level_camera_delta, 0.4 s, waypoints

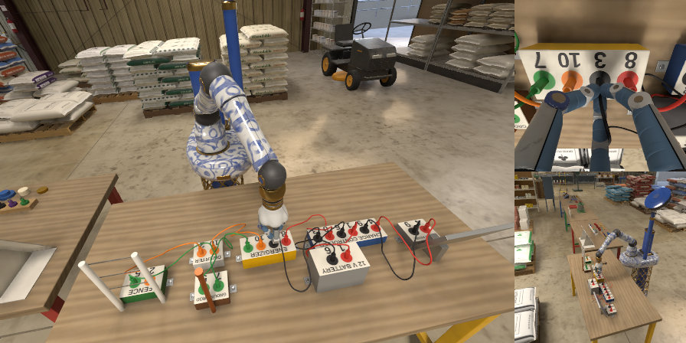R 17 618 476, 0 100 1, 94 0 -35, 1, tips 0 -9 147, 7 4 148, -8 4 147. Base. Camera 714, -3 60 80, 100 6 0

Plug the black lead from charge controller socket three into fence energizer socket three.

R500497500500500500530t500486500i513508498m488508499 B500500500
